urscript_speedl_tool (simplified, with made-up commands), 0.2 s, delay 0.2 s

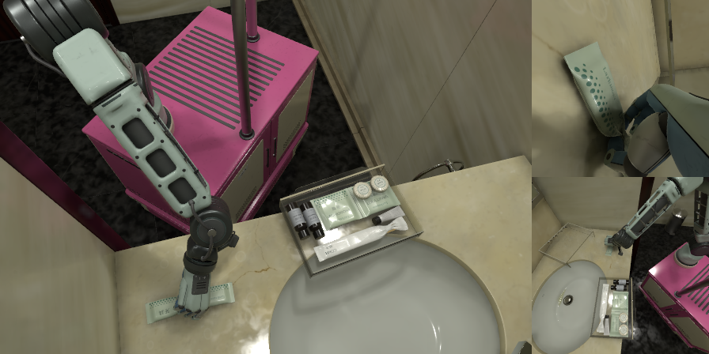R -165 815 134, -53 84 -13, 25 1 -97, 3, tips 15 26 90, 16 46 91, 6 36 59, -8 34 53, -18 33 48. Camera 817, 0 88 48, 100 0 0

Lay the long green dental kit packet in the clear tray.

speedl(in_tool([-0.030, -0.002, -0.122, -0.10, 0.02, 0.06]), a=5)
rq_move(248)
set_thumb([0.000, 0.000, 0.000])
set_index([0.000, 0.000, 0.000])
set_middle([0.000, 0.000, 0.000])
set_ring([0.000, 0.000, 0.000])
set_little([0.000, 0.000, 0.000])
